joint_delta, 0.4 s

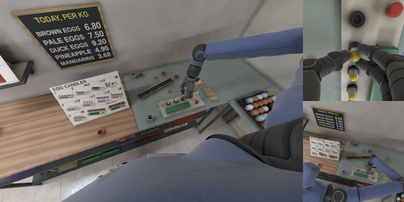R joints 94 64 -117 120 -68 -10 -41, 581 -408 71, 0 0 -100, -100 -9 0, 10, tips 0 -17 176, 15 16 178, -15 15 177. Torso joints 806. Base. Head -14 56. Camera 124 -26 789, 54 -13 -83, -25 -97 0

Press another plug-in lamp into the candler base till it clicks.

R488496499491508499495490t500523489i500481492m500481492
